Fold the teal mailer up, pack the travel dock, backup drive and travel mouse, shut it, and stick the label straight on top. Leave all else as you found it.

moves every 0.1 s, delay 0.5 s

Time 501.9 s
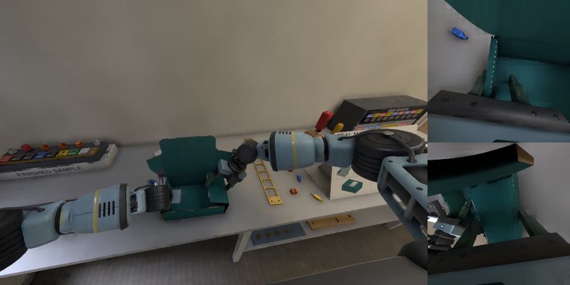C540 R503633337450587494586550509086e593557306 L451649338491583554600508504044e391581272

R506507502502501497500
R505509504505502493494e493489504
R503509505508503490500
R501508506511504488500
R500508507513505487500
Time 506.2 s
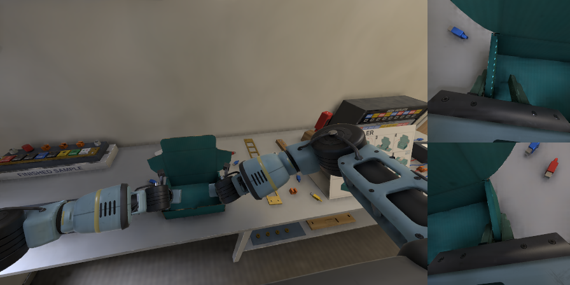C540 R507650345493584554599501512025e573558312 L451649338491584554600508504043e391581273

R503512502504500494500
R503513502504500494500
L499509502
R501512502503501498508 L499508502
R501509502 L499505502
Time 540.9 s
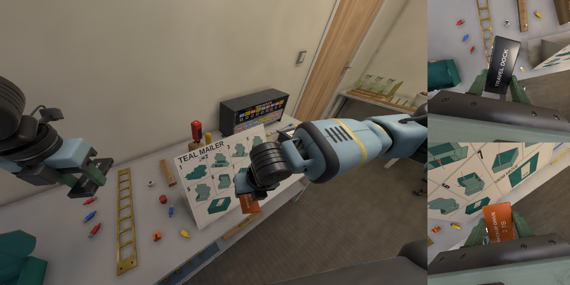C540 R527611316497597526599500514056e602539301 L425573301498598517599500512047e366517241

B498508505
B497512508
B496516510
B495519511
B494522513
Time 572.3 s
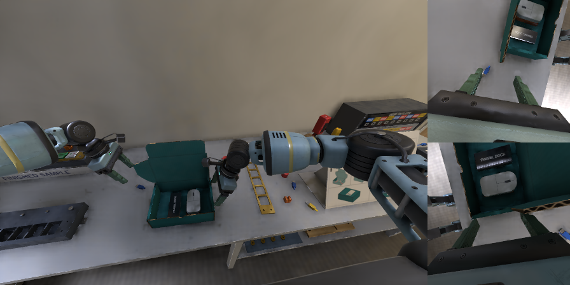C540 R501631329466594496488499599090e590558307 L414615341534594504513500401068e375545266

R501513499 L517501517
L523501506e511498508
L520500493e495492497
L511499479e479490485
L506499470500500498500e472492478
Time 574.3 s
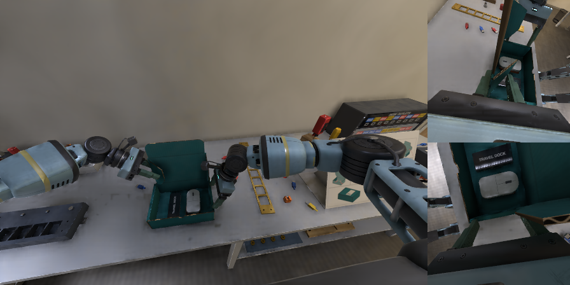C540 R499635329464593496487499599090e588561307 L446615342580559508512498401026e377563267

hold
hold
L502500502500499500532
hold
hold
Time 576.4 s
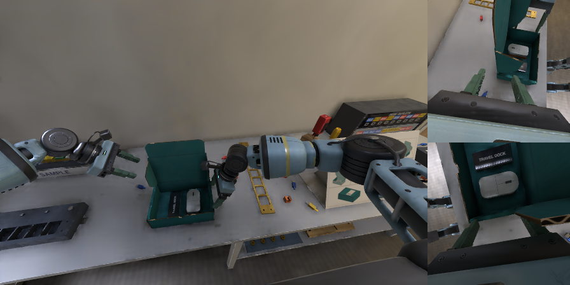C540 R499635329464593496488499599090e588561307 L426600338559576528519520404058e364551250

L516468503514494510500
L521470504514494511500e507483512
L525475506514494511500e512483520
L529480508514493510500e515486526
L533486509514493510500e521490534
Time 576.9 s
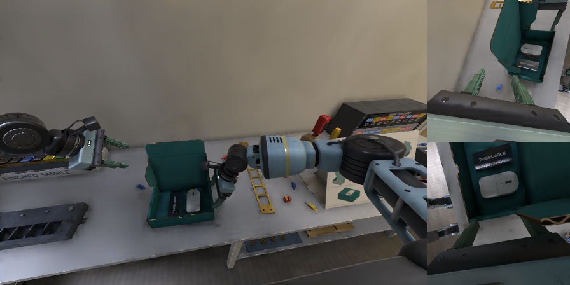C540 R499635329464593496488499599090e588561308 L428580335539576552523547415058e361542244

L535491510514494510500e528491539
L535496513514494509500e531493540
L533500517515494509500
L529503523515494509500
L524506529515494509500
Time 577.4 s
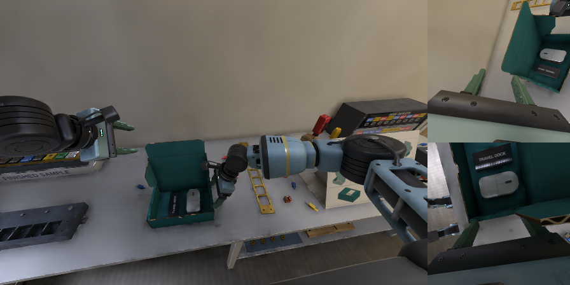C540 R499635329464593496488499599090e588561307 L441566337518564575520572433058e368534256

L517508531514495509500
L512510531514495509500e531510523
L506507524510496506500
hold
L499502503501500501500
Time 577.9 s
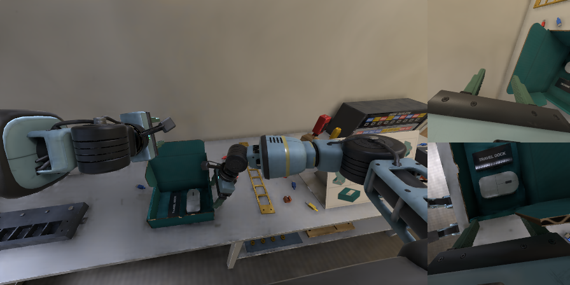C540 R499635329464593496488499599090e588561307 L458565346498543590511590458058e388534277

hold
hold
hold
hold
hold
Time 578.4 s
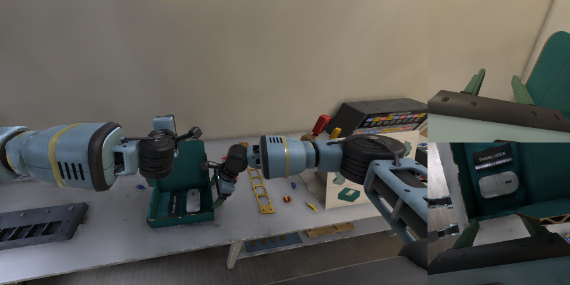C540 R499635329464593496488499599090e588561307 L463568356489526596503597474058e397537283

L500501503
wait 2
L500502500
L500509492
L500516484499499500500
L501516479498499499500
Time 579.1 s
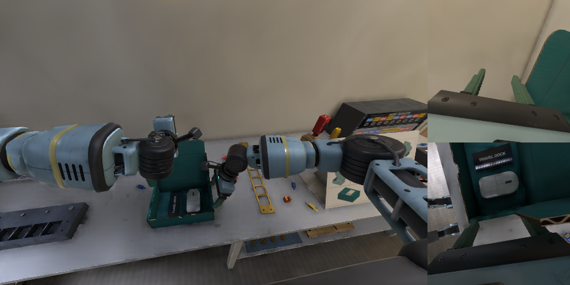C540 R499635329464593496488499599090e588561307 L463568357489525596503597475058e397537283

L503514478495499499500
L503521480489500499500e500501500
L502527484484500498500
L501532490481500498500
L500536497479500497500
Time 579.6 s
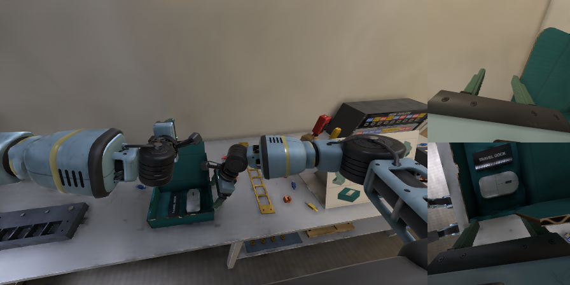C540 R499635329464593496488499599090e588561308 L463571352488526596503597475056e396540283

L499525504480500497500
L499516505480500497500
L499513506481500498500
L499514507481500498500
L498515507481500498500
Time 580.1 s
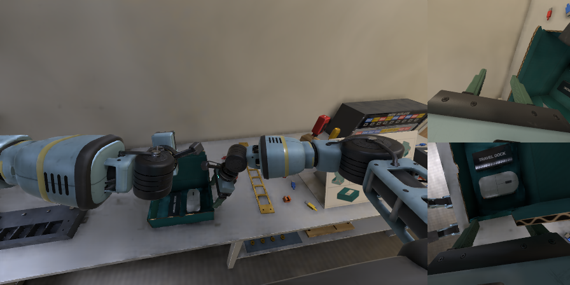C540 R499635329464593496488499599090e588562308 L464581343488546588505589454056e396541284

L498514508481500497500e505498503
L498514508481500498500
L498513507481500498500
L498514506481500498500
L498514505481500498500
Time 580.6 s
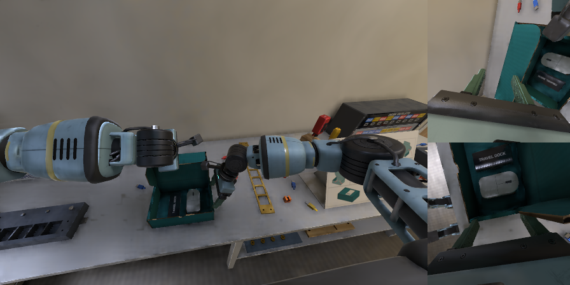C540 R499635329464593496488499599090e588561308 L464588344491574566509567426057e396540284

L498514504481500498500
L498513503482500498500
L498512503482500498500
L499512500482500498488
L501513486487500498500
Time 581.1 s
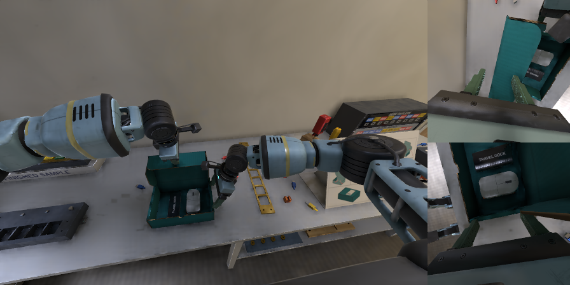C540 R499635329464593496488499599090e588561308 L464594346495593536512537408058e402541286

L503513471493500499500e490504496
L503516466e483504493
L503520469e484507493
L503524473501500500500
L502524478504500501500
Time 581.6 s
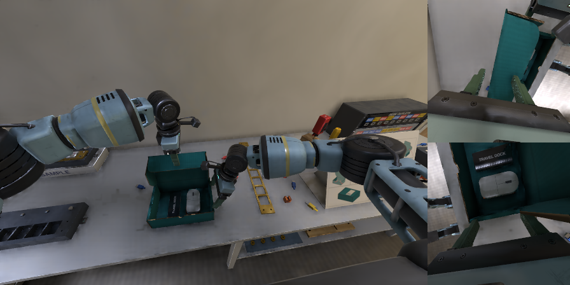C540 R499635329464593496488499599090e588561307 L464599346500600504513504401047e408546290

L502527480504500501500
L502528481504500500500
L502528484503500500500
L502528487502500500500
L502526489502500500500
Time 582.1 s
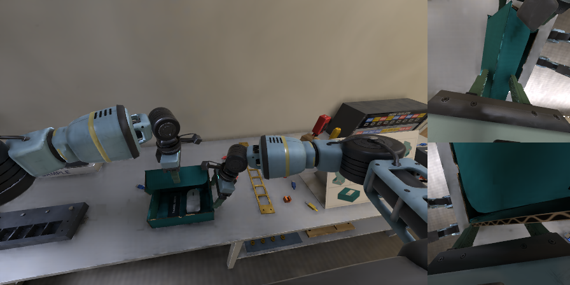C540 R499635329464593496488499599090e588561308 L466608329500600502513502401047e401549287

L501524490e499509499
L501522492498500500500
L501521493496500499508
L501520492494500499500
L501519491493500499500
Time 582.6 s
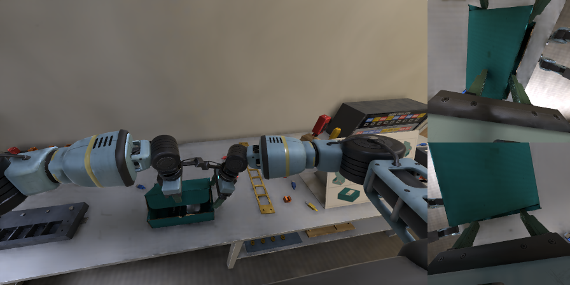C540 R499635329464593496488499599089e588561308 L467621320499600509513510401048e398556285

L501515493494500499500
L500511497496500499500
R502513499 L500507500
hold
L500501500499500500500
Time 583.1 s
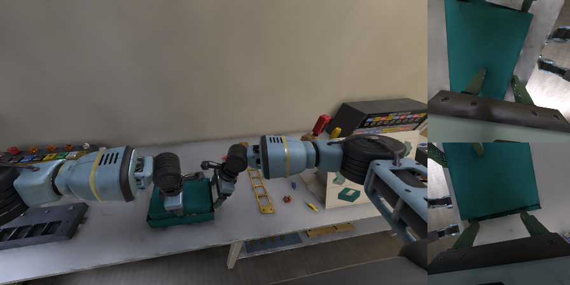C540 R499635329464593496488499599089e588561307 L468630315499600505513505401056e398560284

hold
L500501501
L500502502
L500504502
R502512499 L500505501
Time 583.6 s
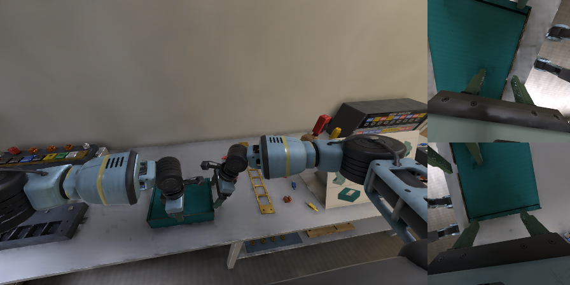C540 R499635329464593496488499599089e588561308 L468634313500600501513501401056e399562284

R502503499 L500505501
R502492499 L500504501
R501480499e502485501 L500497501
R502472499 L500488501
R510482491 L500475501
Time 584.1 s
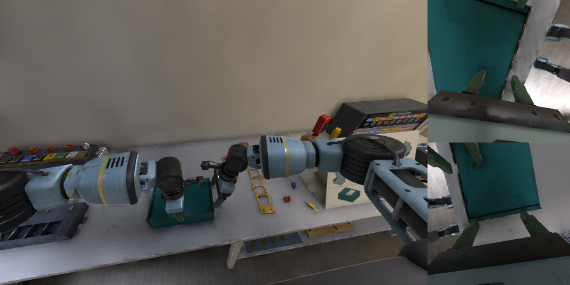C540 R499635329464593496488499599089e588561308 L468634313500600501513501401056e399563284

R520495480 L499469498
R528500474 L494470491
R531500470 L489474483e483483492
R532501468 L484473477e480481489
R533501468 L482471473
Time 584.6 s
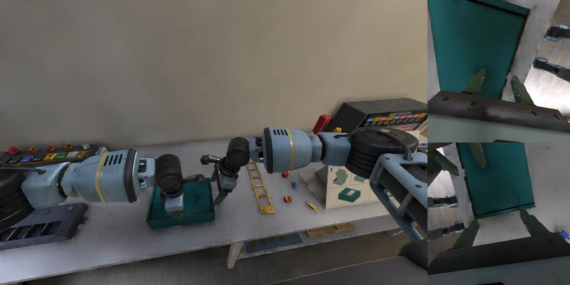C540 R501626326466594496488500599090e592556307 L468629313500600500513500401056e398560284

R532501469 L481469472
R531501470e530497477 L481469472
R527501474e526496479 L482469473
R521500480 L482470474
R512501488 L484475477
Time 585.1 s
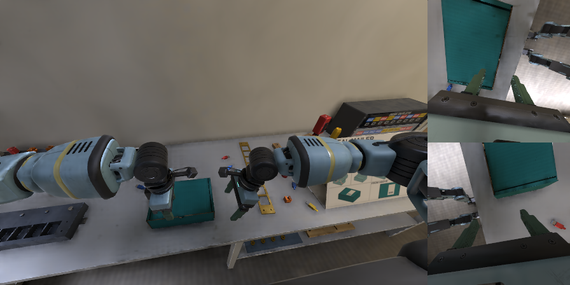C540 R517626310466594496489500599090e609555297 L462613304500600500513500401056e389550279

L487480482500500501500
L493489491
L498497498
hold
hold
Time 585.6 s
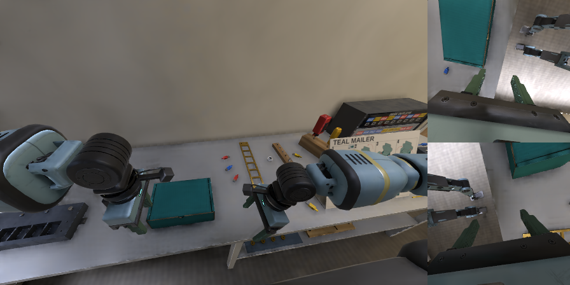C540 R530625298466594496488500599090e622554287 L452596289501600500513500401056e378542269

hold
hold
L500500499
hold
L500500499
hold
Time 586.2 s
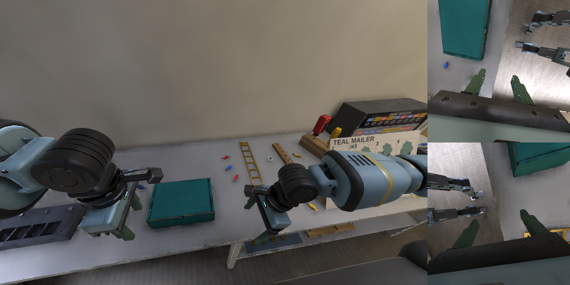C540 R530625298466594496488500599090e622554287 L451593287500600500513500401056e376540267

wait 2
B500499500
B501497498
B502493497
B502489495
B503486493
B503482492
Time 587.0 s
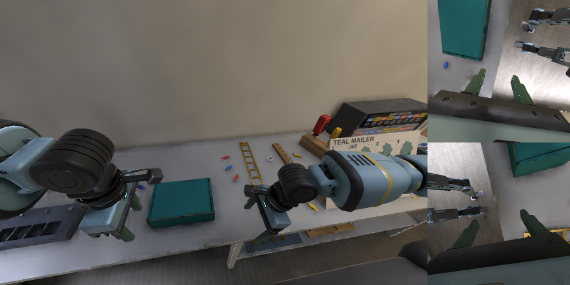C540 R530626298466594496488500599090e622554287 L451593287500600500513500401056e376540267

B504479491
B505476489
B505473487
B505471486
B506468485
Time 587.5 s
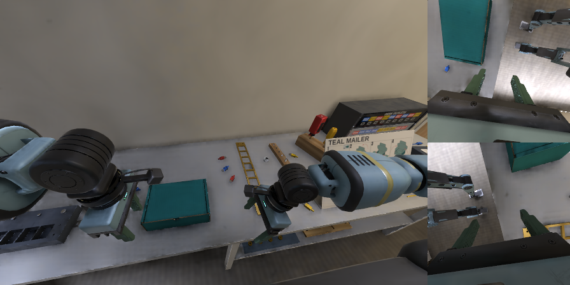C540 R530626298466594496488500599090e623554287 L451593287500600500513500401056e377540268

B507466484
B507464484
B507463483
B507462483
B507462482
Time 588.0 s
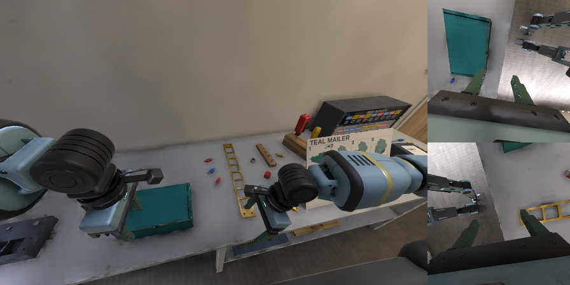C540 R530626298466594496488500599090e624554287 L451593287500600500513500401056e378540268

B507461482
B507461482
B507461482
B507462482
B507463483
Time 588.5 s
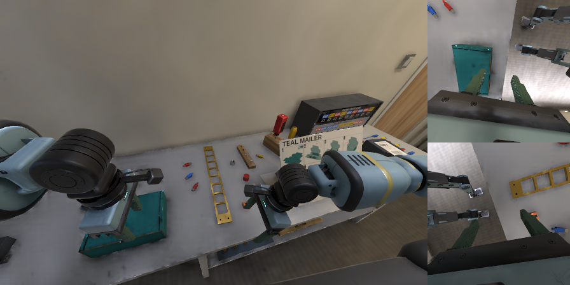C540 R530626298466594496488500599090e624554287 L451593287500600500513500401056e378540268

B507465484
B506466484
B506468485
B506470486
B505473487
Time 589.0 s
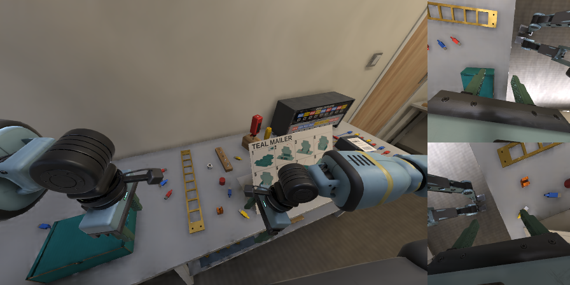C540 R530626298466594496488500599090e624554287 L451593287500600500513500401056e378540268

B504476489
B504479490
B504482492
B503486493
B502489495
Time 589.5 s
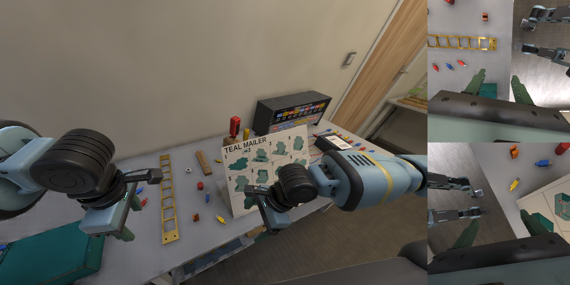C540 R530626298466594496488500599090e623554287 L451593287500600500513500401056e377540268

B501493497
B501496498
B501498499
B502496498
B504492496
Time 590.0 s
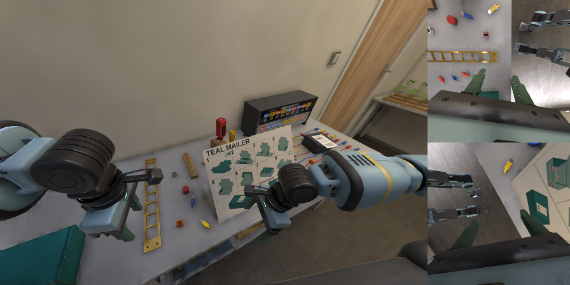C540 R530626298466594496488500599090e622554287 L451593286500600500513500401056e376540267

B506488494
B508484492
B510480491
B512477489
B513474487
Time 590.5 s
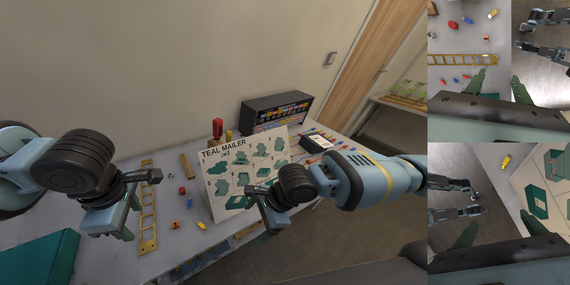C540 R530625298466594496488500599090e623554287 L451593287500600500513500401056e377540268

B514471486
B516469485
L501500500 B517467483
B518465482
B518463482
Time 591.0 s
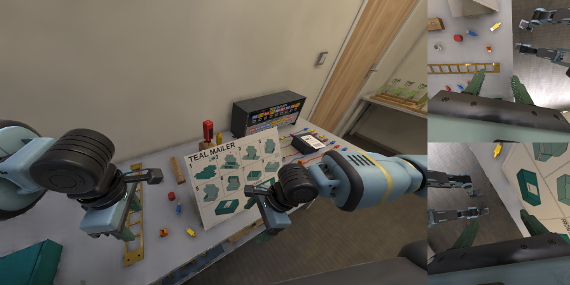C540 R530626298466594496488500599090e624554288 L451593287500600500513500401056e378540269

B519462482
B519461481
B519461481
B519461481
B519462481
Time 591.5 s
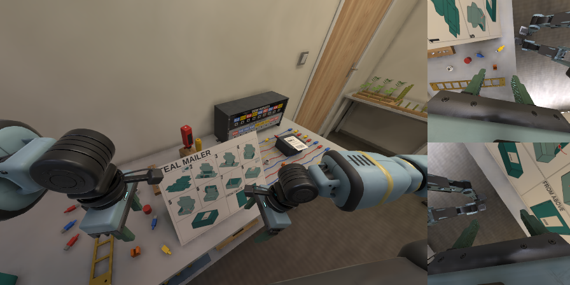C540 R530626298466594496488500599090e624554288 L451593287500600500513500401056e379540269

B519463481
B518465482
B517466483
B516468485
B515471486
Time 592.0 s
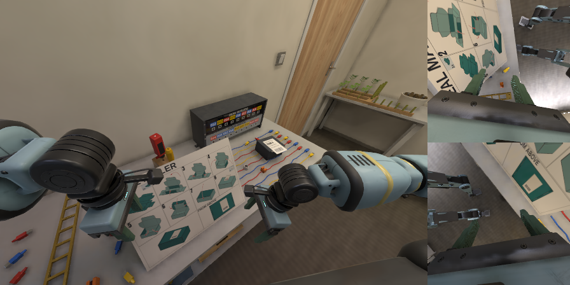C540 R530626298466594496488500599090e624554288 L451593287500600500513500401056e378540269

B513474487
B512477488
B510480490
B508483492
B506487494
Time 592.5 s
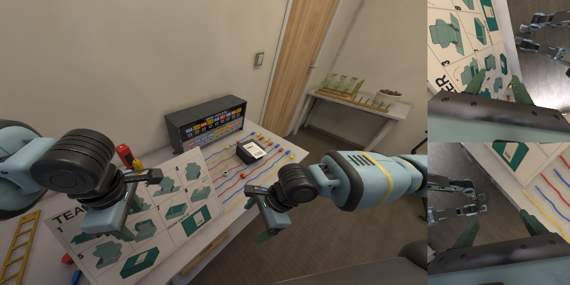C540 R530626298466594496488500599090e623554287 L451593287500600500513500401056e378540268

B505491496
B503496498
hold
hold
hold
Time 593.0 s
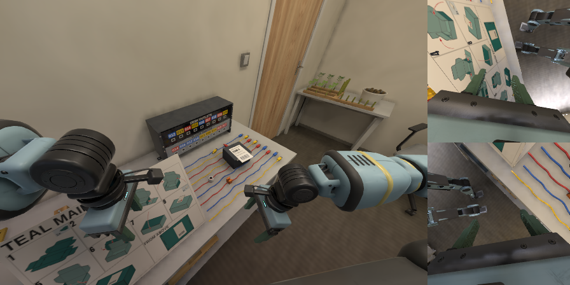C540 R530626298466594496488500599090e622554287 L451593286500600500513500401056e376540267

hold
hold
hold
hold
R503499515507499502500
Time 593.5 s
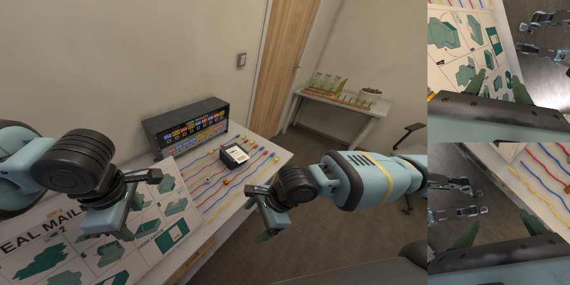C540 R530626298466594496488500599090e622554287 L451593287500600500513500401056e376540267

R505499530514497503460
R506499536517496504460
R506498537518497504460
R507498538518497503469
R507498537518497503500
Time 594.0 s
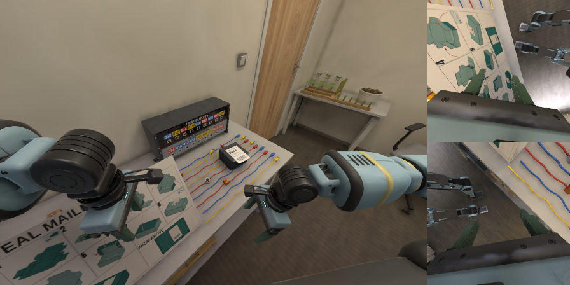C540 R530626299466594497488499599090e622554286 L451593287500600500513500401056e376540267

R507498537518497503500e504501494
R506498537518497503500
R507498538519498502500
R507498537519498502500
R506498537518498502500
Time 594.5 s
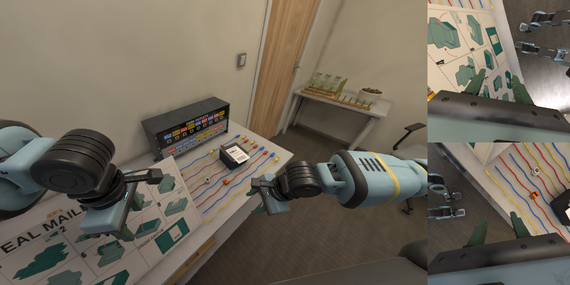C540 R534625318460588524483467593040e627555282 L451593287500600500513500401056e376540267

R506498537518498501500
R506498537518499501500
R507498537519499501500
R507498538519499501500
R507498537518499501500
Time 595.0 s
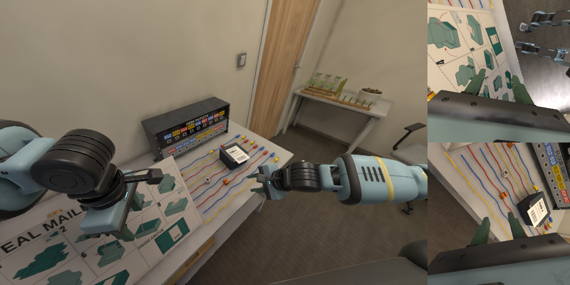C540 R538624339455574550480437575040e628558279 L451593287500600500513500401056e376540267

R506498534517500501500
R505498527514500500500
R503499516508500500500
hold
hold
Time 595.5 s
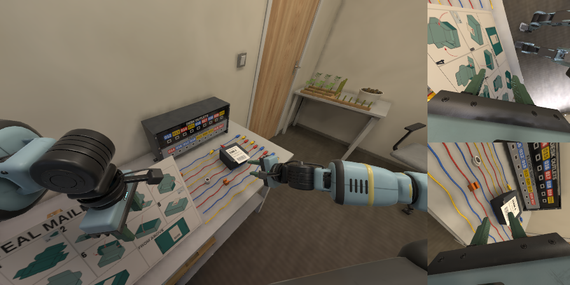C540 R542623359452553570479416549040e626566279 L451593287500600500513500401056e376540267

hold
hold
R498514506
R495526512500499500500e487516508
R491524517e483516512
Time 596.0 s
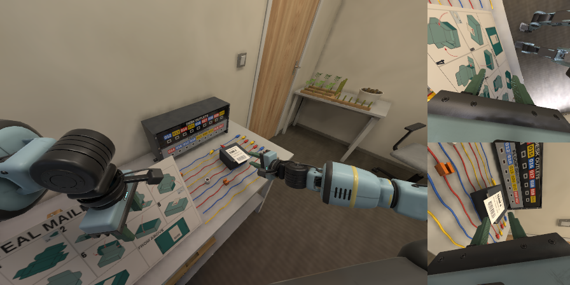C540 R543622368452541577479409535040e625572279 L451593287500600500513500401056e376540267

R489514519e482511513
R489507516e485506511
R492503511e489503508
R497501506e495501504
Re499500502
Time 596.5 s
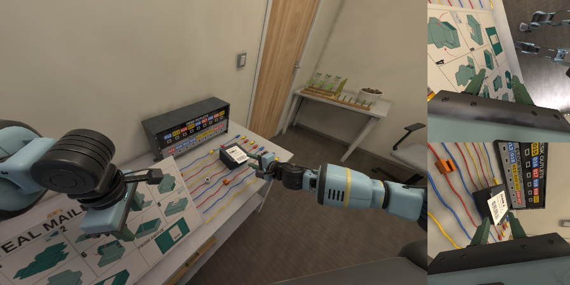C540 R542629371451541577478409535040e620577282 L451593286500600500513500401056e376540267

hold
R500500500501500500460
hold
hold
hold
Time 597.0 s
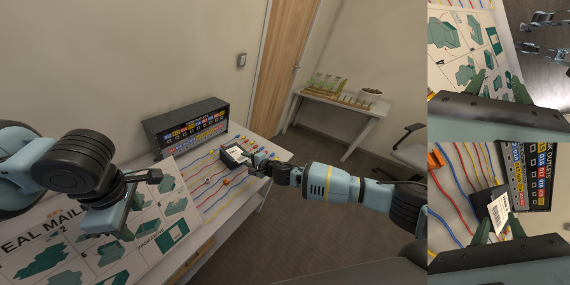C540 R538632378451541577478409535040e615579286 L451593287500600500513500401056e376540267

hold
hold
hold
hold
hold
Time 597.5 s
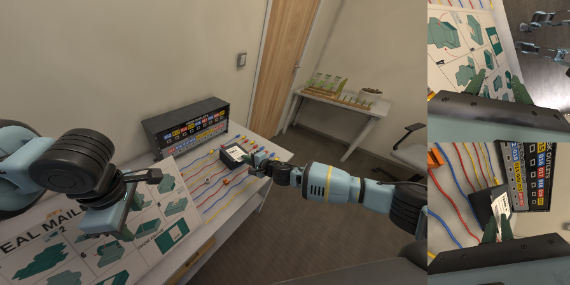C540 R538632378451540577478408534001e615580285 L451593286500600500513500401056e376540267

R501497499
R501491498
R502480496
R503470495
R504464494503500502500
R506463492505500504500
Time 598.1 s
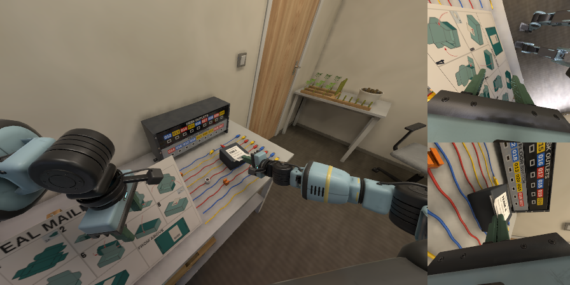C540 R538632378451540577478408534000e615579285 L451593286500600500513500401056e376540267

R513470484504500503500
R520477476
R525480469
R528479465
R529478463
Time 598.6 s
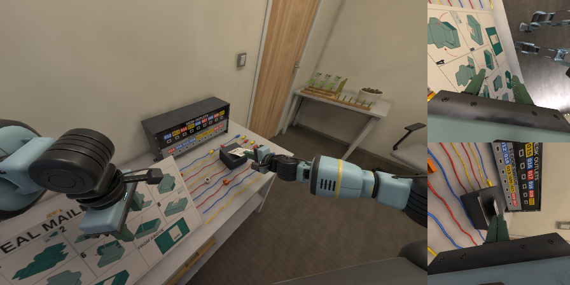C540 R540618375450537579480407531000e622572283 L451593286500600500513500401056e376540267

R529478463
R529478464
R529479465
R525482469
R520486475
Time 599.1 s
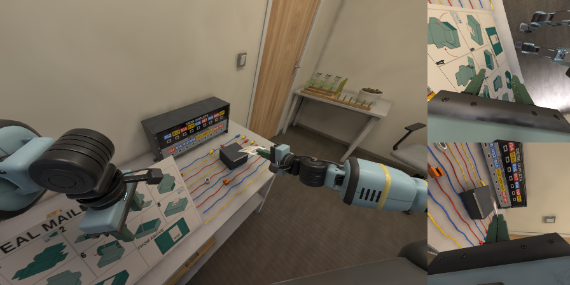C540 R552605360450534580482406529000e636562266 L451593286500600500513500401056e376540267

R511492486
R503497496
hold
hold
hold
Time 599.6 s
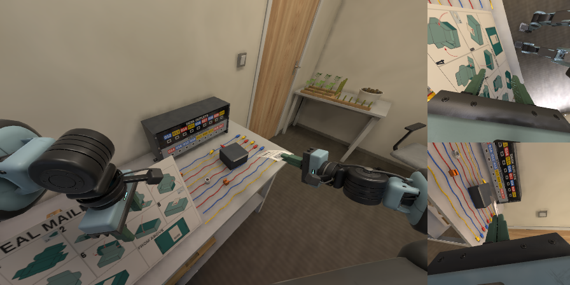C540 R566594341450534580482406529000e644549244 L451593286500600500513500401056e376540267

hold
R501500500
hold
R501499500
hold
